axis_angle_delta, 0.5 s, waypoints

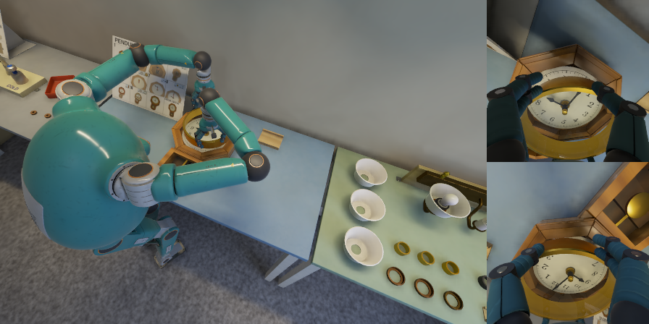R 410 -116 131, -1 -1 -100, -90 44 1, 76, tips 0 -46 145, 12 45 146, -12 50 146. L 536 82 132, 2 1 -100, 77 -64 0, 76, tips 0 46 146, 12 -46 147, -12 -48 146. Base. Camera 32 -633 907, 43 37 -82, 72 -69 7

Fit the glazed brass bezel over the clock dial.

right position: -3.7 4.9 0.3; rotation: 0.01 0.00 -1.00 26.3; gripper: 7.3; thumb: 0.0 0.1 0.0; index: 0.0 0.0 0.0; middle: 0.0 -0.4 0.0
left position: 2.8 -3.2 0.2; rotation: -0.01 0.01 -1.00 26.4; gripper: 6.1; thumb: 0.0 -0.1 0.0; index: 0.0 0.0 0.0; middle: 0.0 0.4 0.0
base: 0.0 0.0 0.0
